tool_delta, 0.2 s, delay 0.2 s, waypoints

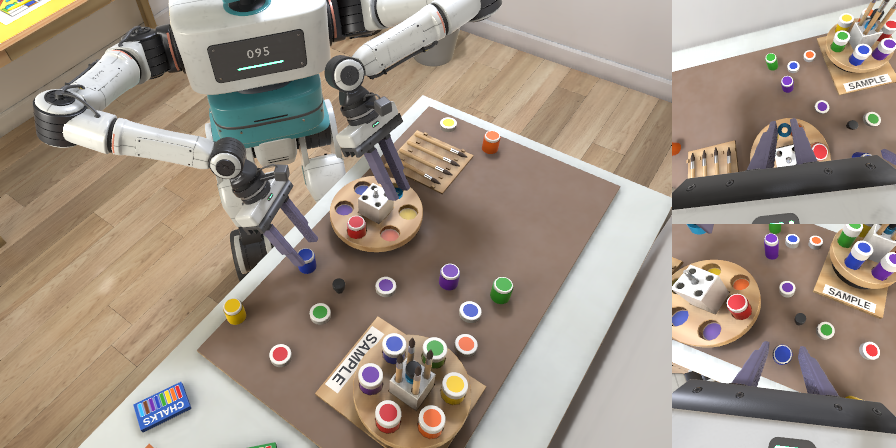R -126 952 680, 46 86 -20, -39 0 -92, 55. L 71 862 755, 37 86 -35, -69 0 -73, 25. Base. Camera 1790, -5 79 61, 100 6 0

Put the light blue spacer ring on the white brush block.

R500500501500499500500 L445498481505498491476
